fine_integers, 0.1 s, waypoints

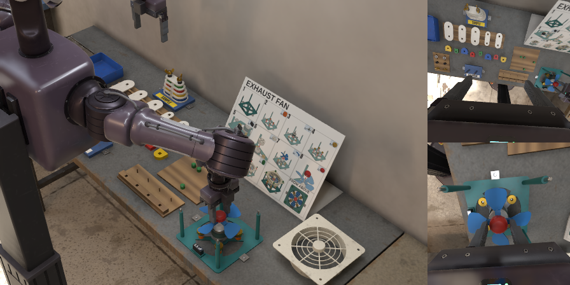R 339 -329 108, 0 0 -100, 100 -8 0, 45. L 510 114 467, 0 0 -100, 0 -100 0, 110. Base. Camera -576 -1173 1452, 55 52 -65, 68 -73 -1
33867,-32925,10788,23123,21259,10,4501,51035,11443,46689,-31402,6,5,11000,0,0,0

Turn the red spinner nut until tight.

33850,-32968,10770,22037,22399,10,3201,51034,11499,46684,-31412,7,-10,11000,17,-10,2
